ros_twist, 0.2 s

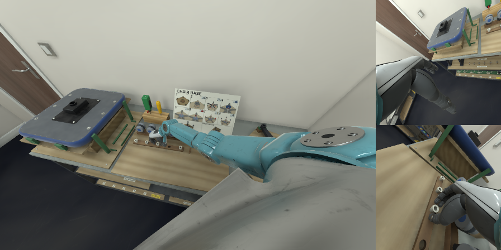R 574 -135 46, 1 0 -100, 82 57 1, 31, tips 15 24 124, 21 70 125, 4 70 125. L 366 422 349, 0 0 -100, -100 0 0, 96, tips 15 12 123, 21 -106 124, 4 -106 125. Base. Head -34 48. Camera 95 -44 720, 55 -37 -74, -56 -83 0

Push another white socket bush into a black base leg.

right_twist: {linear: {x: 0.000, y: 0.000, z: 0.000}, angular: {x: 0.00, y: 0.00, z: 0.00}}
right_gripper: {position: 0.022}
right_thumb: {thumb_x: 0.000, thumb_y: 0.020, thumb_z: 0.000}
right_index: {index_x: 0.000, index_y: -0.015, index_z: 0.000}
right_middle: {middle_x: 0.000, middle_y: -0.018, middle_z: 0.000}
left_twist: {linear: {x: 0.000, y: 0.000, z: 0.000}, angular: {x: 0.00, y: 0.00, z: 0.00}}
left_gripper: {position: 0.096}
left_thumb: {thumb_x: 0.000, thumb_y: 0.000, thumb_z: 0.000}
left_index: {index_x: 0.000, index_y: 0.000, index_z: 0.000}
left_middle: {middle_x: 0.000, middle_y: 0.000, middle_z: 0.000}
cmd_vel: {linear: {x: 0.000, y: 0.000}, angular: {z: 0.00}}
head: {pan: 0.00, tilt: 0.00}
